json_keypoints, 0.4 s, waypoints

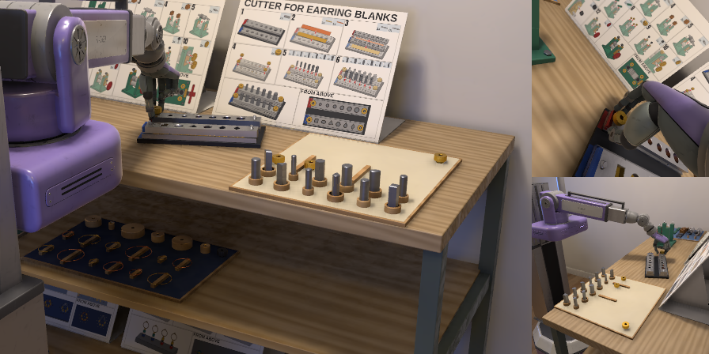R 686 208 50, 2 0 -100, 95 31 2, 30, tips 15 25 122, 24 70 123, 7 70 122, -8 32 78, -18 32 70. Base. Camera -864 -854 626, 83 42 -37, 45 -89 1
{"arm": {"points": [683.6, 207.7, 170.3, 661.6, 199.9, 49.9, 709.5, 215.6, 50.7], "thumb": [15.1, 24.5, 121.8], "index": [23.9, 70.0, 122.9], "middle": [6.7, 69.9, 122.5], "ring": [-8.4, 31.7, 78.2], "little": [-17.8, 32.2, 70.1]}, "base": [0.0, 0.0, 0.000]}

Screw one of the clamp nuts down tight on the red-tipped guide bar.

{"arm": {"points": [686.3, 203.3, 171.5, 678.1, 183.7, 50.8, 696.8, 230.2, 52.4], "thumb": [14.5, 23.9, 121.8], "index": [23.9, 70.0, 123.0], "middle": [6.5, 69.3, 123.1], "ring": [-8.3, 31.2, 77.3], "little": [-17.6, 32.5, 71.0]}, "base": [0.1, 0.0, 0.000]}
